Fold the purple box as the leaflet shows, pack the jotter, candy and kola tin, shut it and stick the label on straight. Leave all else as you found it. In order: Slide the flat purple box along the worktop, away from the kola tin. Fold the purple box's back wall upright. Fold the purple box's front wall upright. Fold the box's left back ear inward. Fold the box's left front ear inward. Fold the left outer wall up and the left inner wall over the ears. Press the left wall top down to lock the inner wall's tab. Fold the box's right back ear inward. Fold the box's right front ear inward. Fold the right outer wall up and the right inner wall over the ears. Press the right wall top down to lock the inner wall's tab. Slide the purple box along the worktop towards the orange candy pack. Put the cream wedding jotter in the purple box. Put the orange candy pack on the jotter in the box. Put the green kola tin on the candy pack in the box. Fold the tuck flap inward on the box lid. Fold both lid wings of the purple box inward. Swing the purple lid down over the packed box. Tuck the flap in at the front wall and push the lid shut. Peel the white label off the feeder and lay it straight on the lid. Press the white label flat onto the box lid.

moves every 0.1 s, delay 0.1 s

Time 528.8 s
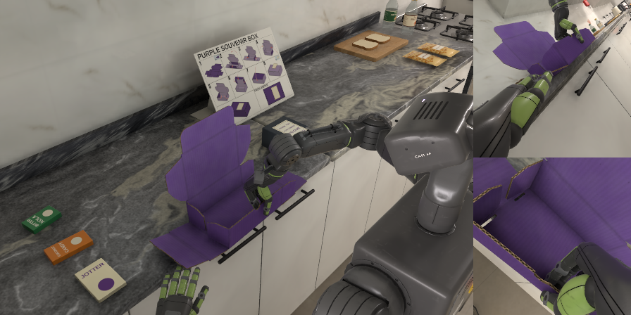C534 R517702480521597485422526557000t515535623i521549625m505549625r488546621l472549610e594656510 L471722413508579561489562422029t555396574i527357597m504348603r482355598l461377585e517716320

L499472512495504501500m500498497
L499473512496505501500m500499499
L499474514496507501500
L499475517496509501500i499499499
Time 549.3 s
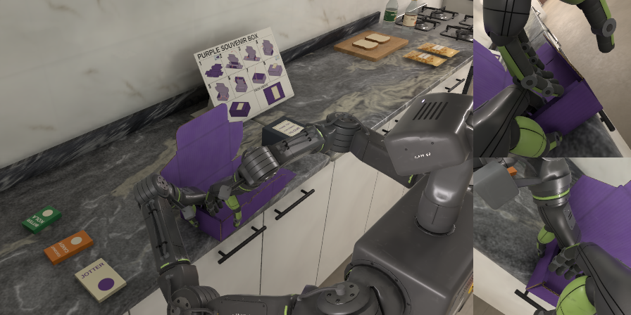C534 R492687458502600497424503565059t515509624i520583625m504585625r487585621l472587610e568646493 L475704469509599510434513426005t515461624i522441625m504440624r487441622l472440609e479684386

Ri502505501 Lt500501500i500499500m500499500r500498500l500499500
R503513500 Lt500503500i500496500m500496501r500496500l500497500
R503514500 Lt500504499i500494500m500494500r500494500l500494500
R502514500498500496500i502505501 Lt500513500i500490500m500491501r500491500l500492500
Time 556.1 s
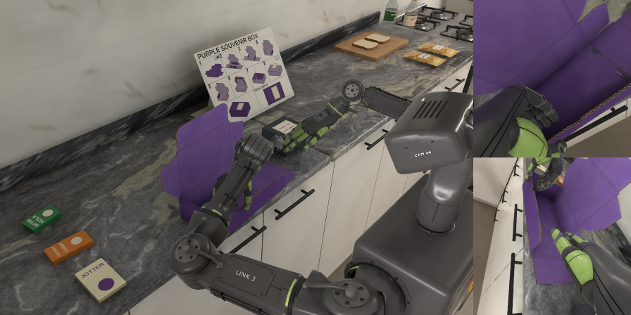C534 R558688532492600497405492470030t556604575i527644597m504653602r483642601l461619590e649658510 L502694473515598486574480435027t516475624i521433625m504433625r487433622l473430609e480665399

Rt501500500r500503496 L500524498i500505500m500505500r500505500l500505500e498507494
L501521498t499497500i500505500m500505500r500505500l500505500e501510498
L501511499t499497500i500505500m500505500r500505500l500505500
Lt500496500i500505500m500505500r500505500l500505500
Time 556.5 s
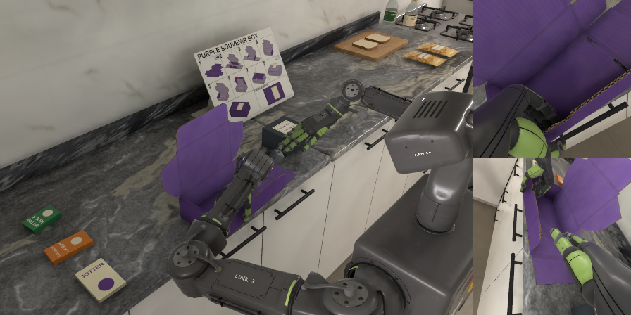C534 R558688532492600498405492470030t557603575i527644597m504653602r483641602l461621588e649658510 L502703473514598487574480435017t515472624i521439625m504440626r487439622l472437609e479667396

Rt498501500 Lt500496501i500505500m500506500r500505500l500506500
L500499498t500496500i500505500m500506500r500505500l500506500
L500499498t500495500i500506500m500506500r500506500l500506500
Rt501500500 L500499498501501501500t500494500
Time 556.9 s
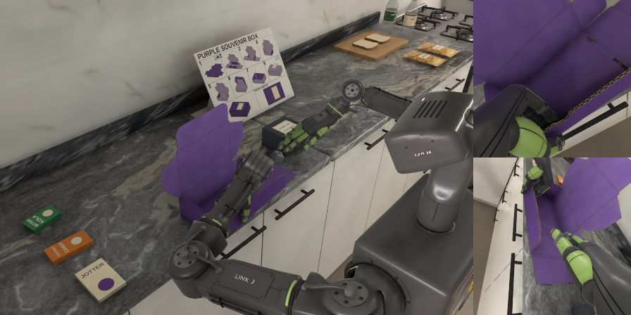C534 R558688532492600498405492470030t556604575i527644597m504653602r483642602l461621588e649658510 L502704473514598487574481435006t515467624i521445626m504447626r487445622l472444609e479668396

L499498497501503501500t500495500
L497499496501505501500t500497499i500503499m500502499r500505500l500504500
Rt499500500 L496499495501506501500t501487495i500509496m500505497l500504500
Rt498501500 L496498494501508501500t503476490i499514494m501508496
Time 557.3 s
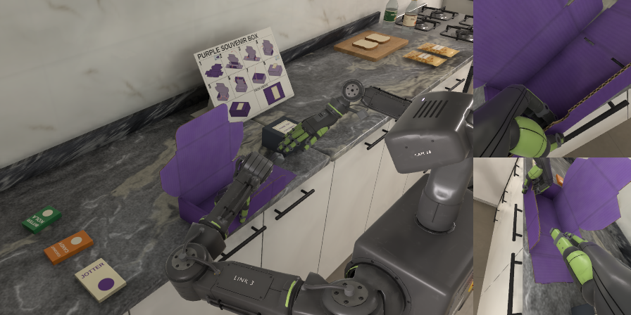C534 R558688532492600497405492470030t557603574i527644597m504653602r483642602l461621588e649658510 L501703473512598487570482431001t515464625i521448626m504449626r487451622l472448610e478668395

L496498494501509501500t503471487i498516493m501508496r501505498
Rt500501500 L496499494501508501500
Rt500500499 L497500495501505500500i496517492m500508496
Rt501500500 L498501497500503500500m500506497
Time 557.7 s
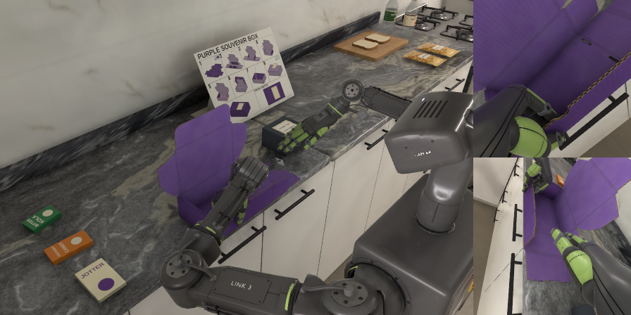C534 R558688532492600498405492470030t556604574i527644597m504653602r483642602l461621588e649658510 L499703471509599488562485423000t518463624i526451625m504452625r487454621l472451609e476668391

L499502498500502500500t500471486
L500503499
L500503499
Rt498501500 L500504498
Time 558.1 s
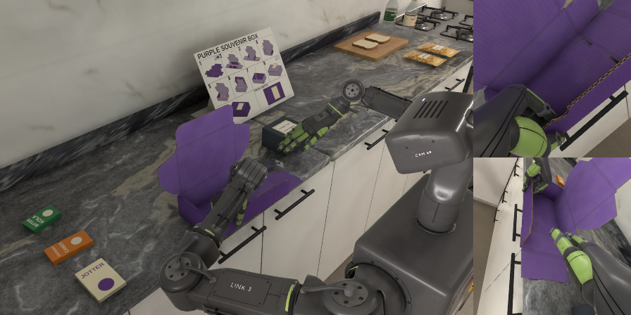C534 R558688532492600498405492470030t557603574i527644597m504653602r483642602l461621588e649658510 L499704470509599488560485422000t517463624i524450625m504452625r487454621l472451609e475668389

hold
hold
R488512513502505500500t501500500
R475524527503510500500
R465527532503508501500 Li495517492r501503498
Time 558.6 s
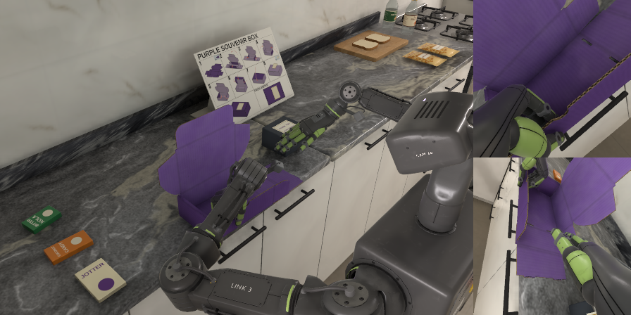C534 R555692536492600499404492474030t556604574i527644597m504653602r483642602l461621588e647659511 L499704470509599488560485422000t517463624i524450625m504452625r487454621l472451609e475668389

R460522529503503502500t499500500
R458518524503500502500e453508506
R459515517e455504503 L499503498
R463511503502499501500
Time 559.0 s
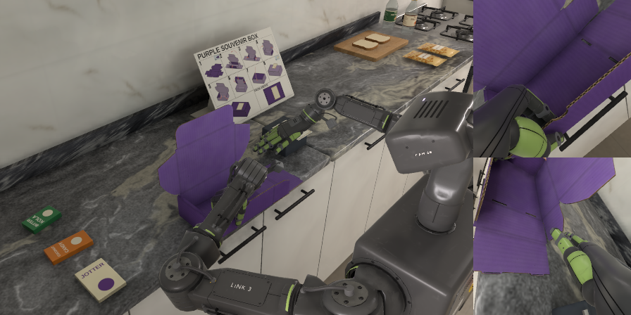C534 R538701548490599502403491478030t557603574i527644597m504653602r483642602l461621588e630663514 L499704471509599488560485422000t516463624i522450625m504452625r487454621l472451609e475668389

R470509490502498501500t498501500
R483505484502493500500t501500500
R497502482501488499500
R510497482501489496500t501500500i500499501
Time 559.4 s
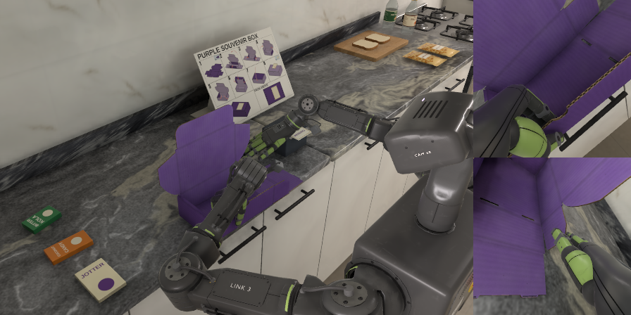C534 R528705546490599503404491473029t555604574i527644597m504653602r483642602l460621588e618665514 L499704471509599488560485422000t516463624i522450625m504452625r487454621l472451609e475668390

R517495482502491493500t499500500
R519492481503495490500t500499500
R516492477503499488500t500500501i501500499
R511493474502501488500t499501500i502501498
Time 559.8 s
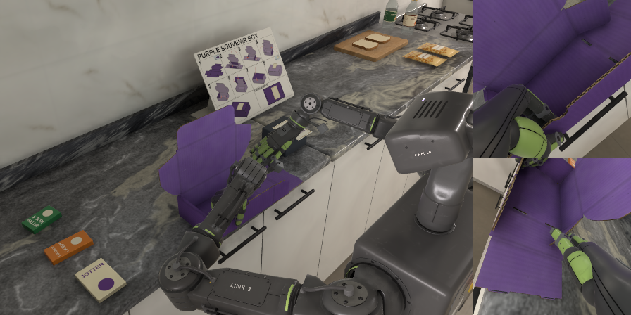C534 R535703538501600506408503461030t558603574i525643598m504653602r483642602l460621588e622663514 L499704471509599488560485422000t516463624i522450625m504452625r487454621l472451609e475668389

R507495472501503490500t495502500l500499500
R502498471500505493500t497501500i503501499e502493501
R499500471500506495500t499500500i502500500
R495501471500508496500t502499500l499504495
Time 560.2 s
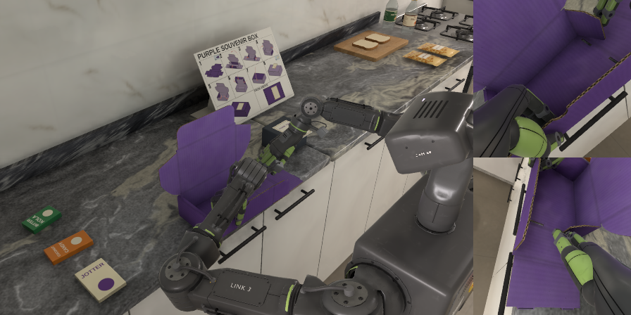C534 R538702526514599507407515467029t554604574i527644596m504653602r483642602l461619590e624660515 L499704471509599488560485422000t516463624i522450625m504452625r487454621l472451609e475668390

R492501471500511496500i501500500 Lt500471487
R489501471500513497500t501500500i501500500
R486501473500515498500i500501500m501500500
R484502475500516500500i499500500
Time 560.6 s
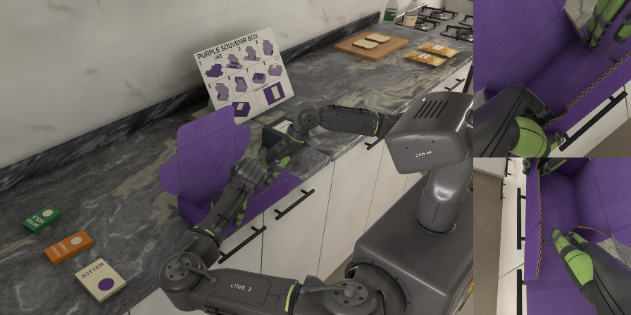C534 R535703514520598504403520484029t556604574i528643597m503653602r483642602l460621588e623659515 L499704471509599488560485422000t516463624i521450625m504452625r487454621l472451609e475668390

R482503478500515502500
R481504483500513504500m501501499
R481504489500510504500t501500500
R483503494500507504500
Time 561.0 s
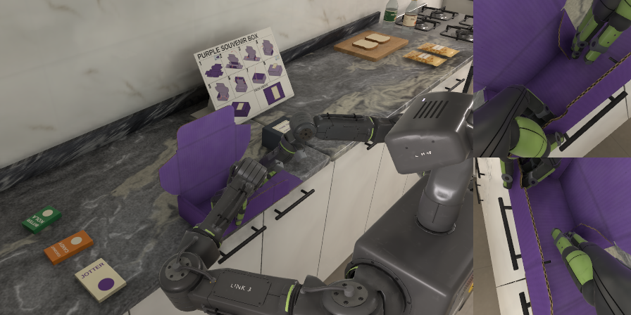C534 R527705506517599500401517504029t556604574i527643597m504653603r483642602l460621588e618660514 L499704471509599488560485422000t516463624i521450625m504452625r487454621l472451609e475668390

R485503498500504503500e490501499
R491501499500502502500m501501498e496498500
R499499500500500500500t498501500e499498500
R511496503500495498500t499500500m500501499r499503495
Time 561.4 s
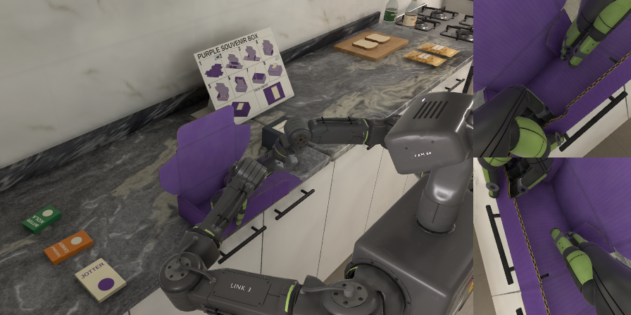C534 R522706506513599498401513510029t557604574i527643597m505653602r483642602l460621588e614661514 L499704471509599488560485422000t516463624i521450625m504452625r487454621l472451609e475668390

R522493508500489496500t501500500m499500500
R527492513500486496500t500499500m499500500
R525493519500484497500t499500500m499501500
R524493526500483499500r500499500
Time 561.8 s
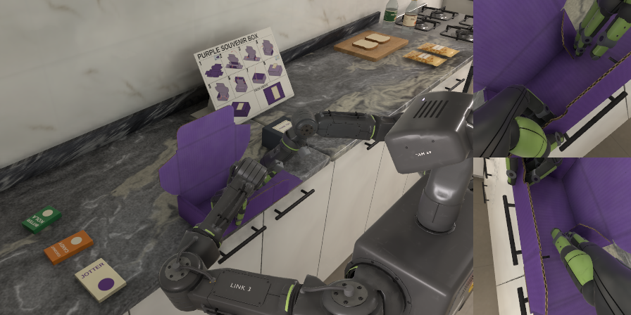C534 R531704510518598501402518494029t556604574i527643597m505653602r483642601l460621588e620659515 L499704471509599488560485422000t516463624i521450625m504452625r487454621l472451609e475668390

R523491533500483501500m499500500r500503496
R526489538500485502500m500499501
R525487538500488502500
R517491525501493501500
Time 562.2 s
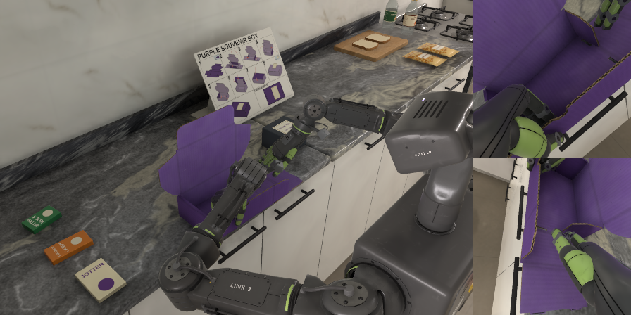C534 R542700525516599505406516471030t555604574i527643597m504653602r483642602l460621588e627659515 L499704471509599488560485422000t516463624i521450625m504452625r487454621l472451609e475668390

hold
R500498499500499500500
hold
Rr500499500
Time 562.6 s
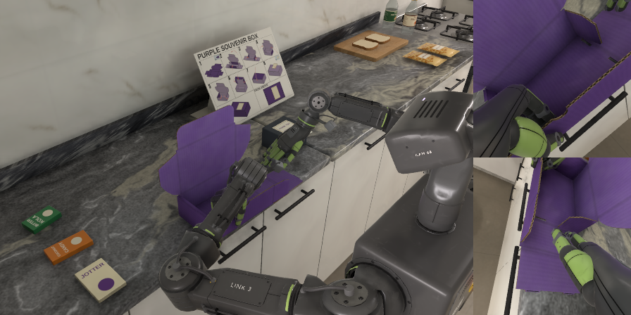C534 R545698530514599506407516467029t555604574i527643597m504653602r483642601l460621588e629658514 L499704471509599488560485422000t516463624i521450625m504452625r487454621l472451609e475668389

R503498497500501501500r500503496
R520488491498505506500
R538479485496509512500r499505494e561493489 Lt499471486i498518491m501505498r501503499
R547477480496511514500l500499500
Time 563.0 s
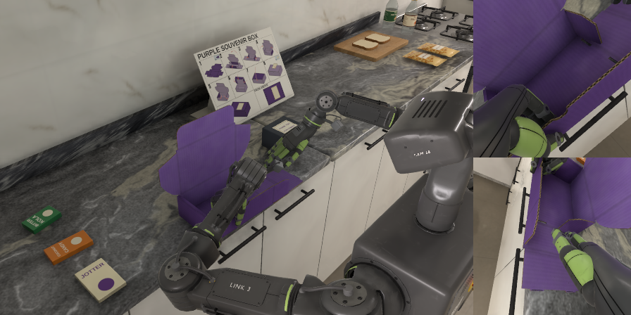C534 R550696528509600504405509471029t555604574i527643597m504653602r483642602l460621588e634658514 L499704471509599488560485422000t516463624i521450625m504452625r487454621l472451609e475668390

R546483476496510512500
R537498468497508506500r500499500
R529513461498507500500r500503496l499504495 Li499517492
R523522458500506497500
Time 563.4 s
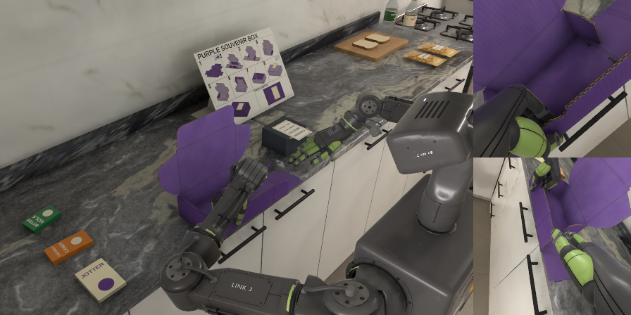C534 R567692516495600500401495484029t555604574i527643597m504653602r483640603l461618591e662655504 L499704471509599488560485422000t515463624i520450625m504451625r487453622l472451609e475668390

R518524458500506496500
R500521463500504496500 Li497518491
R482516473
R472509489500499497500
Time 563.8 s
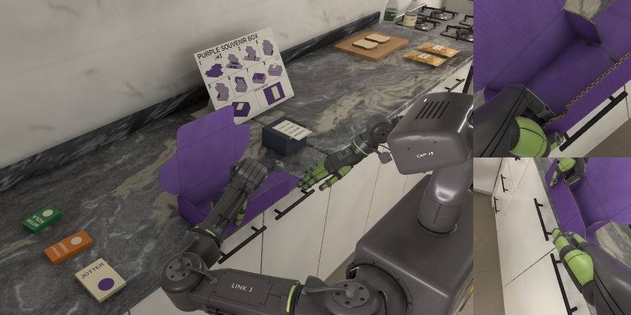C534 R571702500500600500400500491029t555604574i527643597m504653602r483642601l460621588e670653499 L499704471509599488560485422000t515463624i522450625m504451625r487453622l472451609e475668390

R472502505500497495500r500499500
R476495517501495493500r500503496
R479492522502493491500e464504517
R480490523503491489500r499505493e459500516
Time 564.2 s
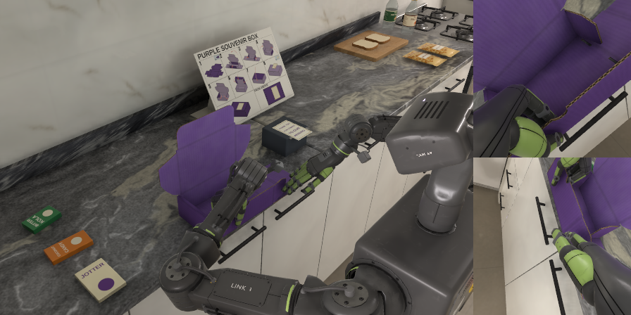C534 R560702504508600501401508486029t555604574i527643597m504653602r484640603l460621588e656658507 L499704471509599488560485422000t515463624i522450625m504451625r487454621l472451609e475668390

R479489522504490488500r498505493e453498515
R477489518504489487500m499501499r498504494e450495513
R475488513504488487500r499503496
R473487507504489489500r500499500
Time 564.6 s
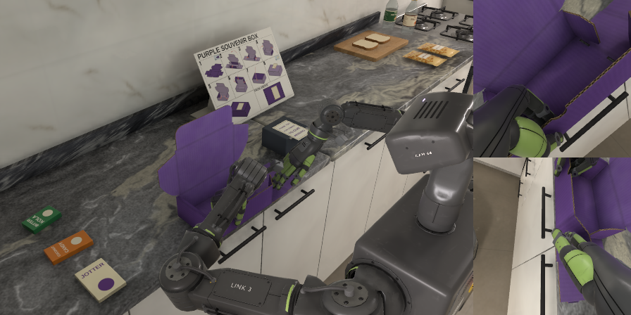C534 R552698513526596508408527472029t555604574i527643597m506653603r482643600l460621588e637657513 L499704471509599488561485422000t515463624i522450625m504451625r487454621l472451609e475668390

R472489500504491492500m498502498 Lt501471487i497519491m500504498r501502499
R474492490503495495500r500503496
R477494482502498498500m499502497
R482496478i500501499m500499500
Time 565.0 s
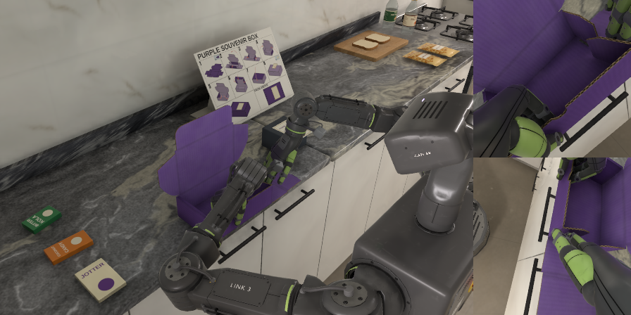C534 R541695512535592515415538464029t555604574i526641599m504654601r483640603l460621588e618655515 L499704471509599488560485422000t515463624i521450626m504451625r488454621l472451609e475668390

R488497476i501502498 Lt501471486m501505497
R494498477m501499500
R498498480i502502498m501499500
R499499488i502502498m500499500
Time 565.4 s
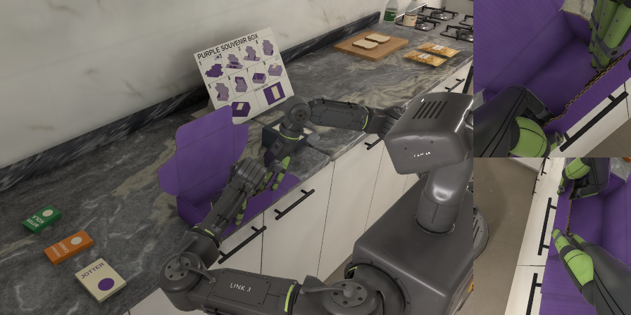C534 R536694504535592515415538464027t555604574i525643598m504649607r483642602l460621588e612654514 L499704471509599488560485422000t515463624i521450625m504451625r488454621l472451609e475668390

R499497495i503502498m500505494
R498487502 Li498517491m500504498
R497475506i503501498l500499500
R502469510500499500500i502501498
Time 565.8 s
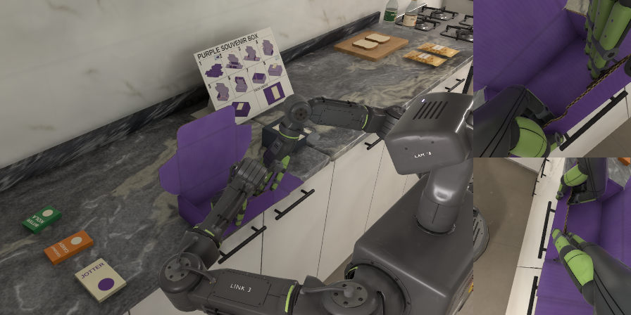C534 R536690503535593515415538464029t555604574i527645596m504650606r483642602l460621588e611654514 L499704470509599488560485422000t515463624i521451625m504451625r488453622l472451609e475668390

R510470513i502501499m500499500
R522476516i499499502l499504495
R532483518m500503496e527491502
R538487520i498499501 Le500500499
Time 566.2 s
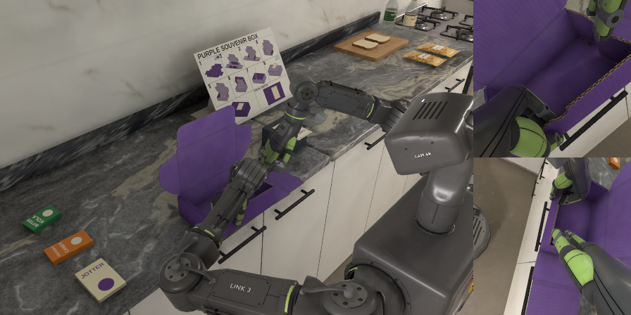C534 R542679509535593515415538463027t555604574i528645595m504647609r483642601l461619590e614649515 L499704470509599488560485422000t515463624i522451625m504451625r488453622l472451609e475668390

R537490519m500506493e531499501
R523494511e518502500
R508500503i500499501
Rm500499500
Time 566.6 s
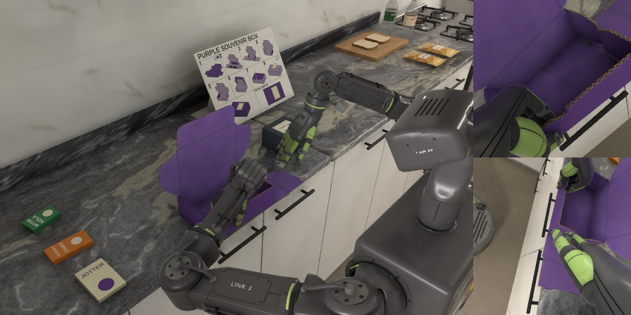C534 R555677515534593515415538463029t555604574i527645596m504651606r483642601l460621588e626647515 L499704471509599488560485422000t515463624i522451625m504451625r488453621l472451609e475668389

hold
Rm500503496
Rm500506493l500502497
R505505498498502504500 L500502498
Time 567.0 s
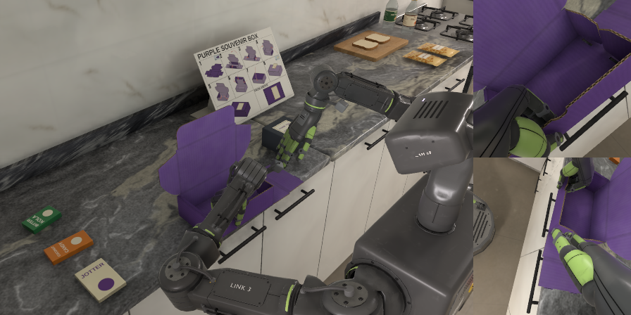C534 R554676515535592515415538463027t555604574i527643597m504648608r483642601l460621588e626648515 L499704470509599488560485422000t515463624i522450625m504451625r488453622l472451609e475668390

R515516498496505512500 L500500498
R523523498495508518500 L502499497
R525525497494509521500m500499500 L505499494
R525525496493508521500 L508499491
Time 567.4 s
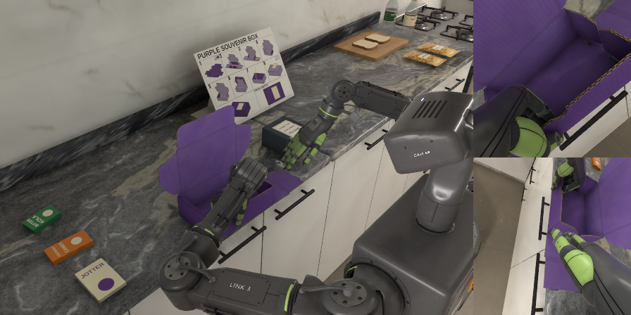C534 R559683515521597509408523467028t555604574i527643597m504651605r483642601l461620588e641652513 L499704470509599488560485422000t515463624i522450625m504451625r488453622l472451609e475668390

R524525496494508521500m500499500 L508499490t502471487i497519491m501505498
R524525496494509521500m500505493 L507499491
R524526496493509520500 L507499492
R519520498495507516500 L506500494
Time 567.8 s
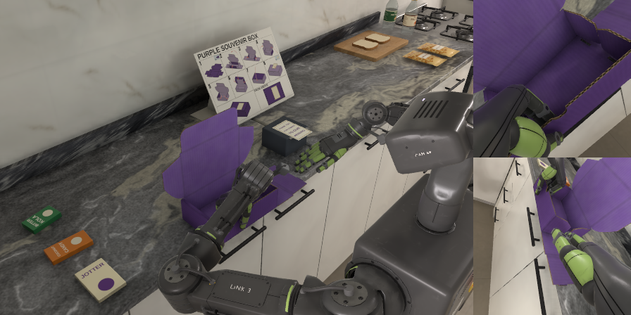C534 R570695513487599498403487480027t555604574i527643597m504648608r483642601l461620588e667654501 L503704467509599488561485422000t516462624i522449626m505450626r488453622l472451609e475669388

R509509500 L503501496
R501501500500501502500 L501502498
R498499499m500499500 L500503499
Rm500503496 L500503499
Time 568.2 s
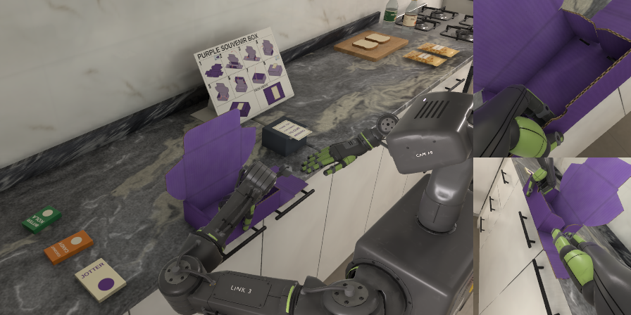C534 R573699513476597497404476485028t555604574i527643597m504650606r483642601l461620588e676650494 L504704466509599488561485422000t516463624i522450626m505451625r488453622l472451609e475669388

hold
R500499499
hold
Lm500504498
Rr500499500
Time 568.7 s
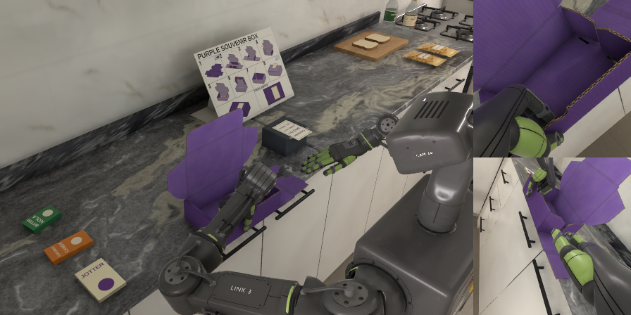C534 R573699513477597496404476485028t555604574i527643597m504650606r483642601l461621588e676650494 L504704466509599488561485422000t516463624i522450625m505451625r488454621l472451609e475669388

R499499498r500503496
R497498497500499499500
R495498496501497499500
R493497495502496499500
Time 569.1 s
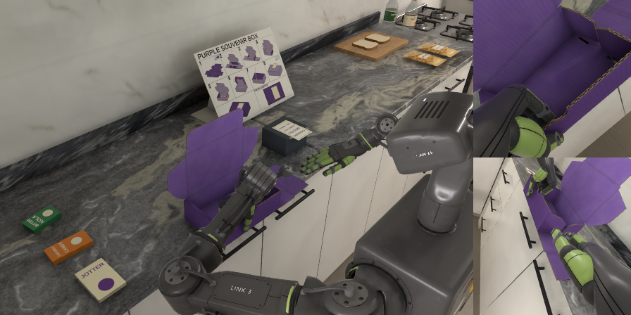C534 R572699512477597496404477484028t555604574i527643597m504650606r483642602l461621588e675651494 L504704466509599488561485422000t516463624i522450625m504451625r488454621l472451609e475669388

R492497494501495499500
R491497493501495499500
R490497492501495499500
R490496491502495500500e491511506 Le501501501
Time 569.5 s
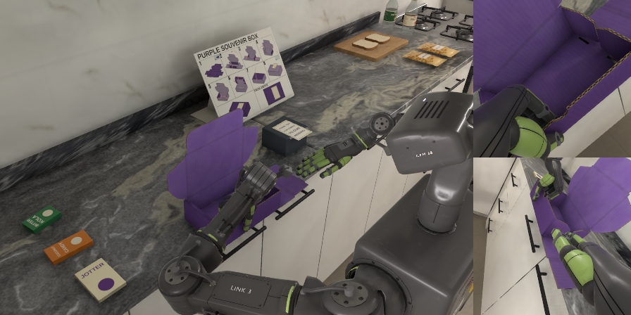C534 R569698510479598497405479477028t555604574i527643597m504650606r483642601l461621588e672653497 L504704466509599488561485422000t516463624i522450625m504451625r488454621l472451609e475669388

R490496491501495500500e491515505
R491498492501495500500e491517505 Lt503470486r500502499
R491496494e493518503
R493498494500498501500e492520502
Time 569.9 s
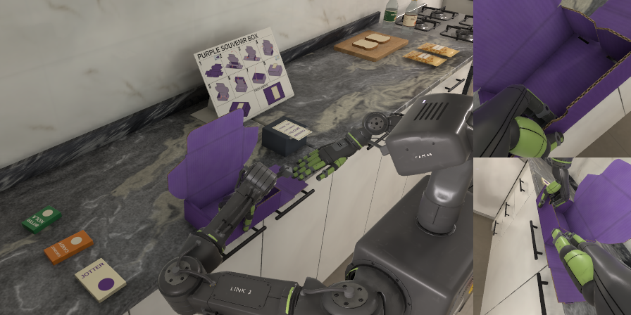C534 R565697507479598497407479470028t555604574i527643597m504650606r483642601l461621588e669658500 L504704466509599488561485422000t516463624i522450625m504451625r488454621l472451609e475670388

R496498496e494521500
R499498499500500501500e496522498
R501498501499501501500e499521496
R504500503499503501500e500521494
